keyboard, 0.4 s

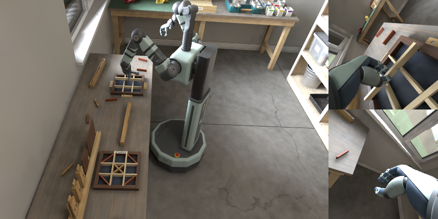R 68 1071 2055, 0 100 0, -87 0 49, 16, tips 13 25 104, 20 53 105, 5 54 105, -8 34 55. L -199 1226 1610, -5 100 2, 1 2 -100, 4, tips 12 -31 104, 20 -47 105, 5 -47 105, -9 -36 47. Base. Camera 1277, 5 69 72, 100 -7 0

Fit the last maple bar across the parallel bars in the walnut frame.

L> d1 f3 w1 x4
